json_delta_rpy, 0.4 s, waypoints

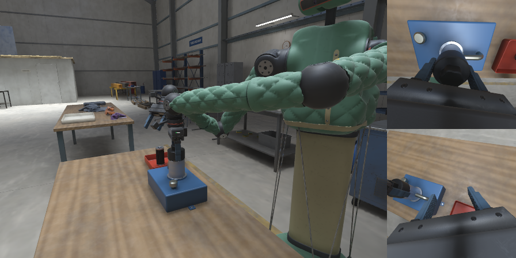R 547 -634 243, 67 7 -74, 10 -99 0, 75. L 613 -413 167, 0 0 -100, -59 -81 0, 72. Camera 1231 201 476, -75 -63 -23, -64 77 -2

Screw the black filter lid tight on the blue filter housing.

{"right": {"position": {"x": -0.2, "y": -0.2, "z": -0.1}}, "left": {"position": {"x": 0.3, "y": -1.7, "z": 1.1}, "rotation": {"roll": 0.6, "pitch": -0.1, "yaw": -40.4}, "grip": 0.56}}
